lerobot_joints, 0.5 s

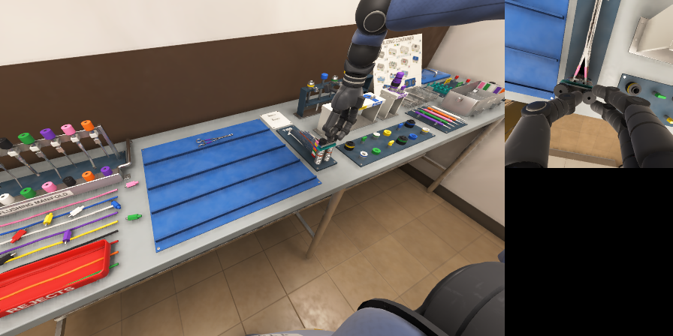R joints 145 56 -144 117 -73 22 -152, 639 -454 121, 0 0 -100, 38 -93 0, 13, tips 0 -21 177, 15 14 178, -15 14 178. Torso joints 602. Base. Head -14 44. Camera 134 -27 537, 69 -17 -70, -24 -97 0
{"j1.pos": 144.8, "j2.pos": 56.1, "j3.pos": -144.0, "j4.pos": 117.1, "j5.pos": -73.2, "j6.pos": 21.7, "j7.pos": -151.6, "grip.pos": 8, "thumb_x.pos": 0.0, "thumb_y.pos": -21.3, "thumb_z.pos": 176.7, "index_x.pos": 15.2, "index_y.pos": 14.4, "index_z.pos": 177.8, "middle_x.pos": -15.2, "middle_y.pos": 13.8, "middle_z.pos": 178.2, "t1.pos": 601.8, "forward.pos": 0.0, "left.pos": 0.0, "turn_left.pos": 0.0, "pan.pos": -14.1, "tilt.pos": 44.1}

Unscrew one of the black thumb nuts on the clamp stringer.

{"j1.pos": 145.5, "j2.pos": 55.7, "j3.pos": -145.1, "j4.pos": 117.3, "j5.pos": -72.2, "j6.pos": 21.7, "j7.pos": -166.5, "grip.pos": 0, "thumb_x.pos": 0.0, "thumb_y.pos": -12.6, "thumb_z.pos": 173.3, "index_x.pos": 15.2, "index_y.pos": 8.4, "index_z.pos": 175.8, "middle_x.pos": -15.2, "middle_y.pos": 6.7, "middle_z.pos": 176.2, "t1.pos": 602.7, "forward.pos": 0.0, "left.pos": 0.0, "turn_left.pos": 0.0, "pan.pos": -14.0, "tilt.pos": 44.2}
